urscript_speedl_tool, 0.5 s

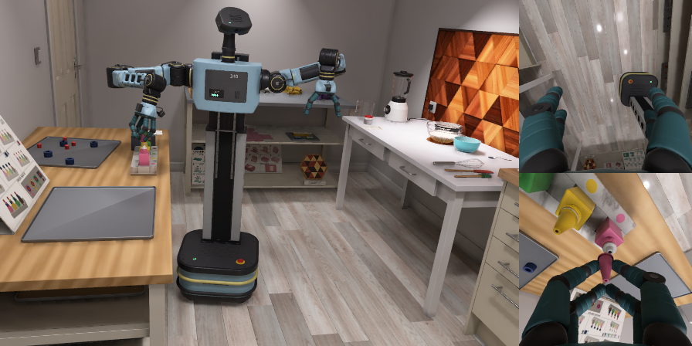R -439 486 1707, -22 93 -30, 82 1 -58, 12, tips 18 -14 131, 19 15 131, -19 6 128, -19 -6 128. L 285 359 1814, 0 100 0, -100 0 0, 112, tips 19 66 131, 19 -66 131, -19 -66 131, -19 66 131. Base. Camera 1482, 2 33 94, 100 -7 0

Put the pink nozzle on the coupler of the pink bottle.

speedl(in_tool([0.001, 0.002, 0.005, 0.00, 0.00, 0.00]), a=5) # right
rq_move(255) # right
set_thumb([0.000, 0.000, 0.000]) # right
set_index([0.000, 0.000, 0.000]) # right
set_middle([0.000, 0.000, 0.000]) # right
set_ring([0.000, 0.000, 0.000]) # right
speedl(in_tool([0.000, 0.000, 0.000, 0.00, 0.00, 0.00]), a=5) # left
rq_move(0) # left
set_thumb([0.000, 0.000, 0.000]) # left
set_index([0.000, 0.000, 0.000]) # left
set_middle([0.000, 0.000, 0.000]) # left
set_ring([0.000, 0.000, 0.000]) # left
set_base([0.000, 0.000, 0.000])
